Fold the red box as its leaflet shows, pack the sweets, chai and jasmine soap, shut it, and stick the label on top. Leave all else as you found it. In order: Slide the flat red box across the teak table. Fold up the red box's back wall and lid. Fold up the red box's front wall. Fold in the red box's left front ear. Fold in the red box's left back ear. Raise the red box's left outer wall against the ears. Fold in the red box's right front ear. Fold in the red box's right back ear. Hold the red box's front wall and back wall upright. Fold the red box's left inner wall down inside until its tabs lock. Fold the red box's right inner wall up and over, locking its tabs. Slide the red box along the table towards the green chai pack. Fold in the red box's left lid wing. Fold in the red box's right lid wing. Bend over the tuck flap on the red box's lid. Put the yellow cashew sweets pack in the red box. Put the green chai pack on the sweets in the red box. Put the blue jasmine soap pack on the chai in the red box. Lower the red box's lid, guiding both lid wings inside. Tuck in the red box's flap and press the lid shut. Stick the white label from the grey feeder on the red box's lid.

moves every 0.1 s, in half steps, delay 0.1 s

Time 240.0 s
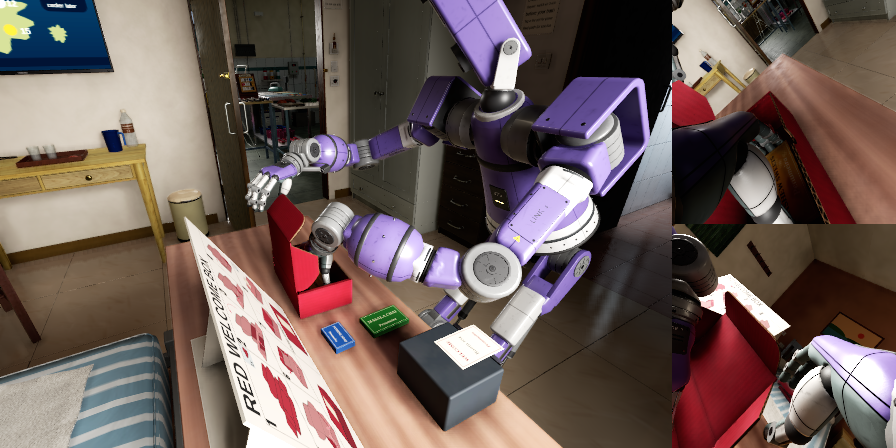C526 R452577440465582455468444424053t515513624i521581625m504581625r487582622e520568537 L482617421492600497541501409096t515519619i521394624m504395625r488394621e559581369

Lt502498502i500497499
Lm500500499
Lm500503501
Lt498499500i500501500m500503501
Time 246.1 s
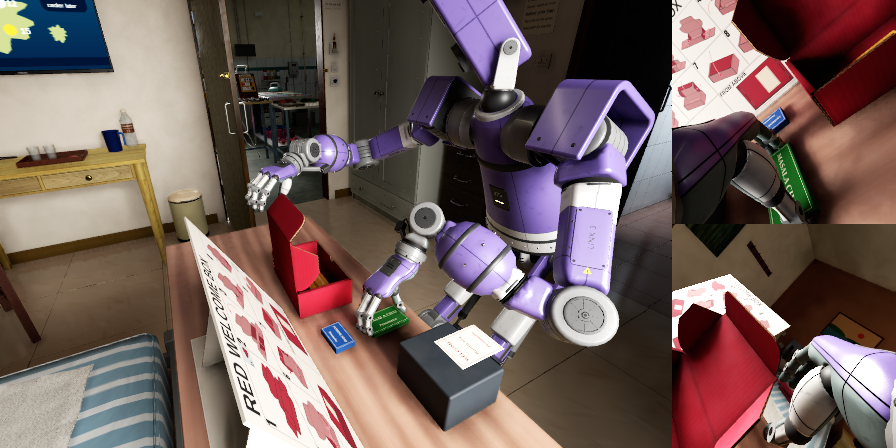C526 R452577440465582455468444424053t515513624i521581625m504581625r487582622e520568537 L517618386504600492588501548091t515509623i521401626m504404625r487405621e593594356

Lt500496501i500497499m500500501
Lt500491502i501500500m500501500r500501501
Lt500487503i500503501m500503500r500502501
Lt499489502
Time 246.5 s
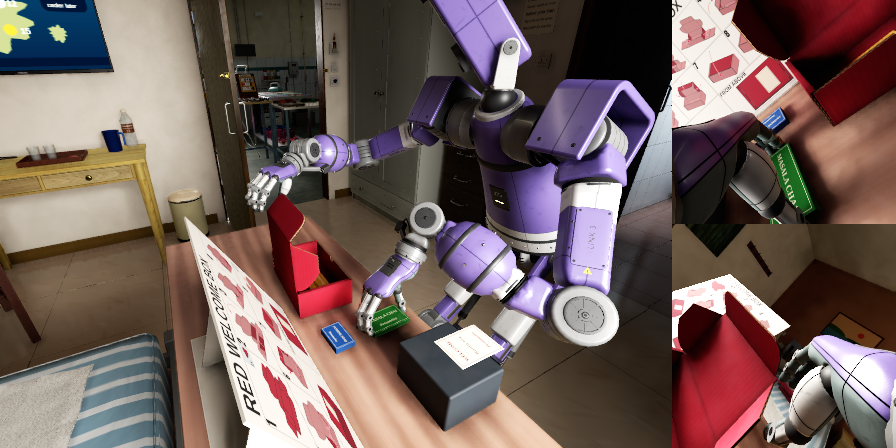C526 R452577440465582455468444424053t515513624i521581625m504581625r487582622e520568537 L517618386504600492588501548089t515507624i521401626m504405625r488405621e593594356

Li500503501m500505500
Li500504501
hold
hold
L500476500e487490491
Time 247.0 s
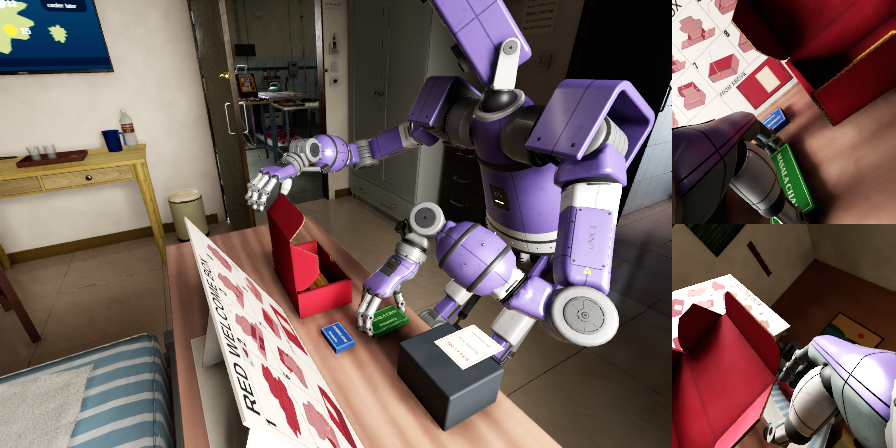C526 R452577440465582455468444424053t515513624i521581625m504581625r487582622e520568537 L517618386504600492588501548087t515505625i521402626m504405625r487405622e593594356

L500452500502504499500
L496446498501514502500
L493458497501524502500
L492468495499532503500
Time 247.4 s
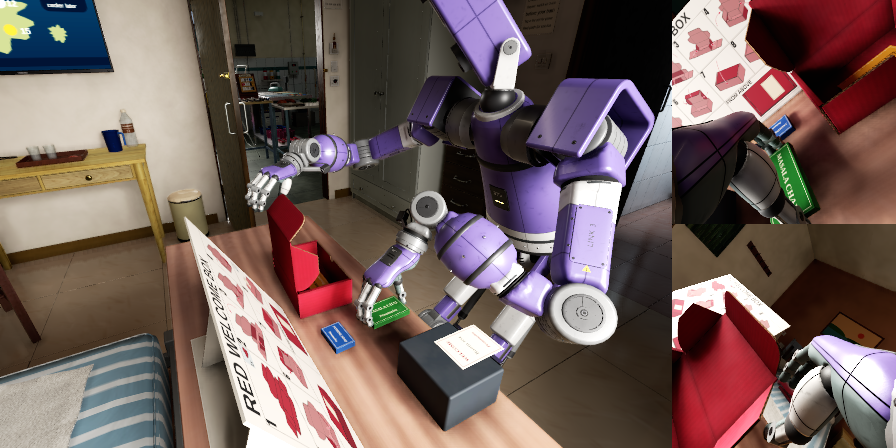C526 R452577440465582455468444424053t515513624i521581625m504581625r487582622e520568537 L517611386503600492590500544086t515505625i521402627m504405625r487405622e590592354

L490474495499536503500
L491478494499538503500
L491478494499538503500
L491480496501538502500
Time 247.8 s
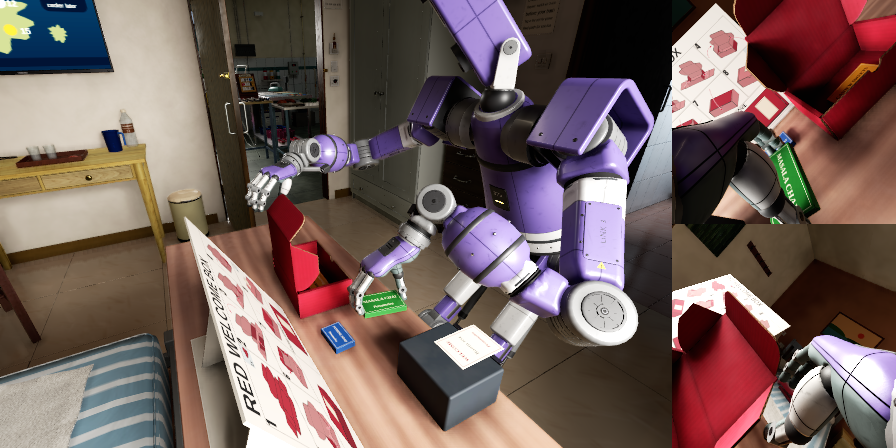C526 R452577440465582455468444424053t515513624i521581625m504581625r487582622e520568537 L515605385500600491598502520086t515505625i521402627m504405625r487405622e592587349

L490480495501538502500
L491480494502540503500
L491480494500538504500t498492501
L490480492500538504500
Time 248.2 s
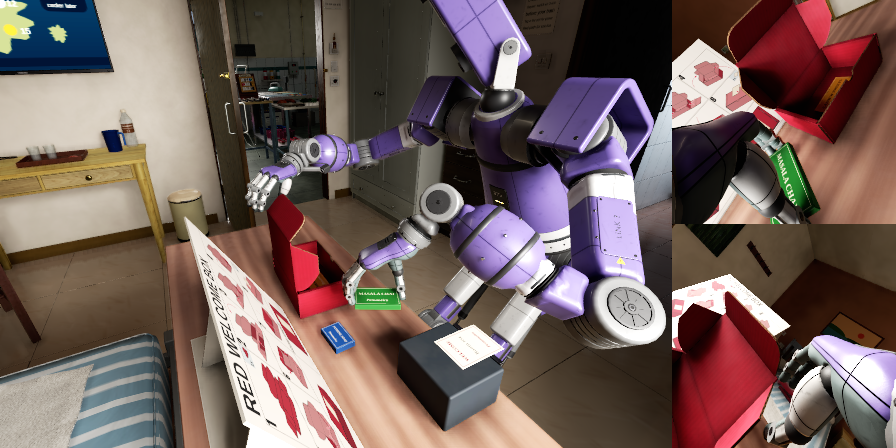C526 R452577440465582455468444424053t515513624i521581625m504581625r487582622e520568537 L513601384496600492600504493086t515505625i521402627m504405625r487405622e594582343

L489480493499538503500
L489480497501540502500
L487482506501540502500
L485488517500538500500
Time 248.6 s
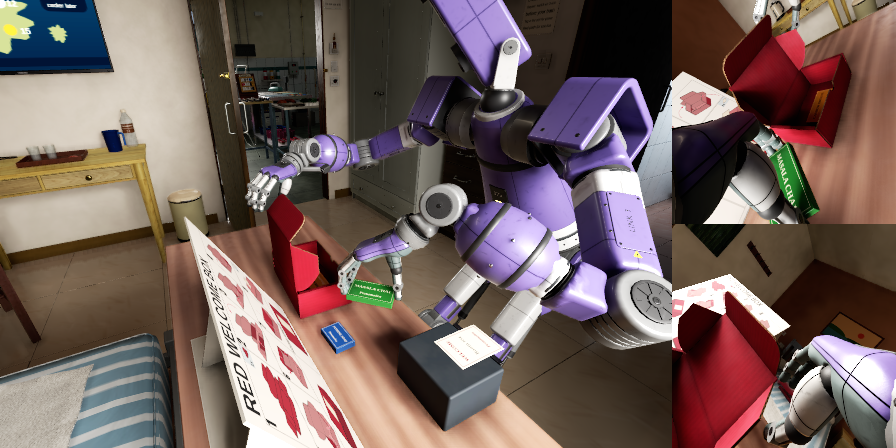C526 R452577440465582455468444424053t515513624i521581625m504581625r487582622e520568537 L511597383492599494594506465086t514505625i521403627m504405625r487405622e595577339

L480492529497538499500
L474496542497538499500
L471498551498538497500t500491502m501506501
L471500559498538497500
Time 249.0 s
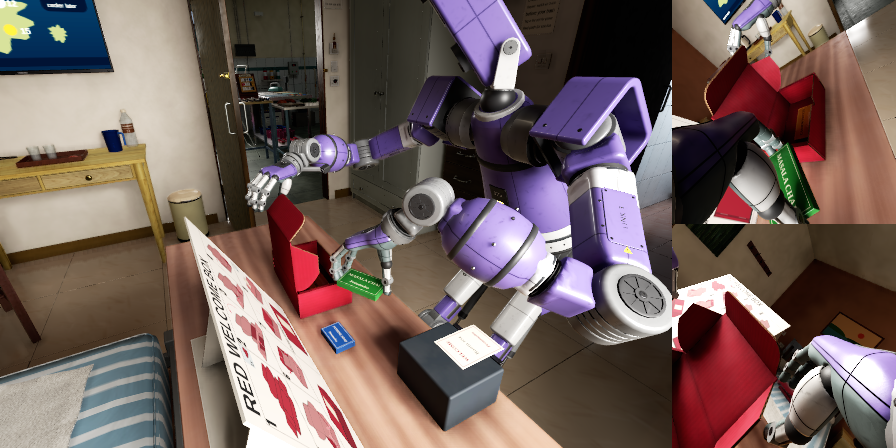C526 R452577440465582455468444423053t515513624i521581625m504581625r487582622e520568537 L507595389490599495580505441086t514505625i521403627m504405625r487405622e588575340

L471498559498538497500
L469500560496538498500
L465500562496536498500
L459502566499532498500
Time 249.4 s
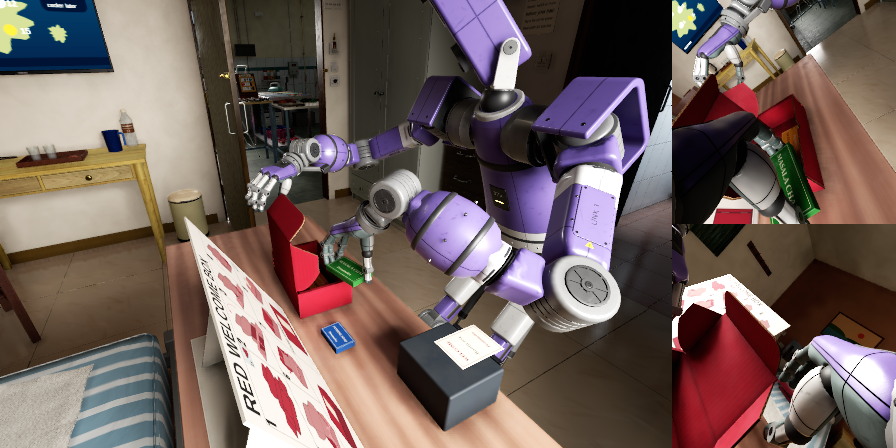C526 R452577440465582455468444423053t515513624i521581625m504581625r487582622e520568537 L501595401492600496561502421086t514506625i521403627m504405626r487405622e575574346

L452502566499528498500
L438504567499522498500
L432504569500516500500
L453502546
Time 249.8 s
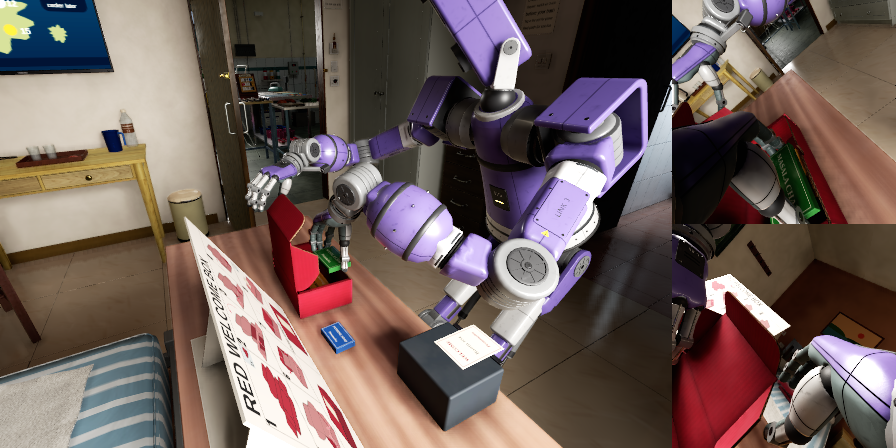C526 R452577440465582455468444423053t515513624i521581625m504581625r487582622e520568537 L490595415493600496543500410086t514506625i521403627m504405626r487405622e560572357

hold
hold
Lt501491502m500505500
L498506501
